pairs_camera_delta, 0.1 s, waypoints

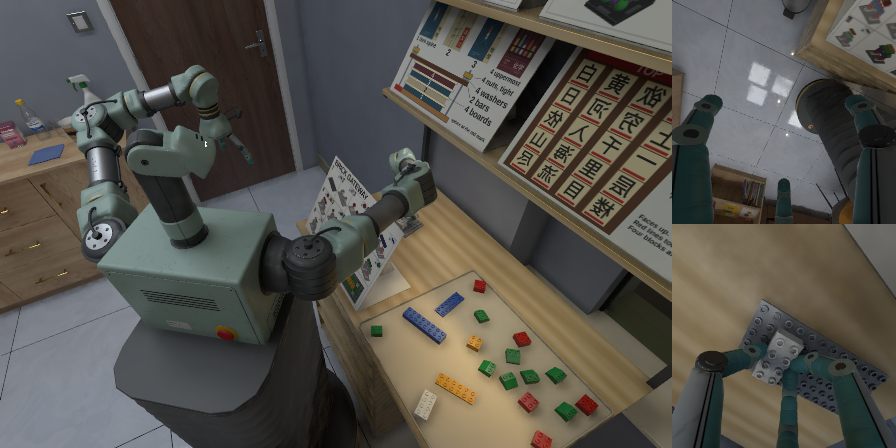R 245 -20 1306, 12 75 65, -61 -46 64, 22, tips 0 -29 147, 6 12 141, -7 12 141. L -343 -202 1116, 8 71 70, 98 8 -20, 142, tips 0 82 147, 71 -41 147, -71 -41 147. Base. Camera 944, -8 -71 -70

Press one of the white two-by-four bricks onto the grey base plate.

R: position x=+1 y=+10 z=+9 rotation rx=-0.1 ry=+0.3 rz=+0.3 grip=-15 thumb thumb_x=+0 thumb_y=+30 thumb_z=-15 index index_x=-6 index_y=-21 index_z=-10 middle middle_x=+6 middle_y=-20 middle_z=-9 | L: position x=+0 y=+0 z=+1 rotation rx=+0.0 ry=+0.0 rz=+0.0 | base forward=+0 left=-1 turn_left=+0.1
